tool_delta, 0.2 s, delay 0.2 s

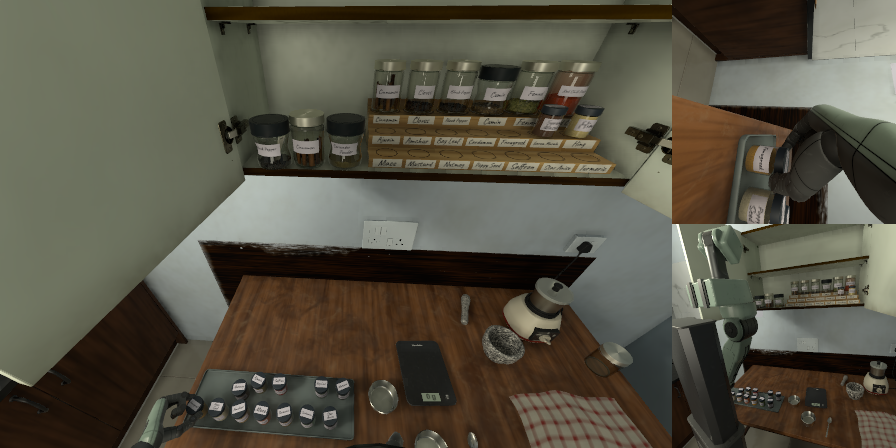R -453 939 261, 53 64 55, -66 -9 75, 24, tips 19 26 148, 20 85 149, 8 52 80, -13 48 72. Base. Head 24 38. Camera 1004, 0 62 79, 100 0 0

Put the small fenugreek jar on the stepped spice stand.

R478504484500500500486t503522495i503479495m500501497r500502496 B500500500
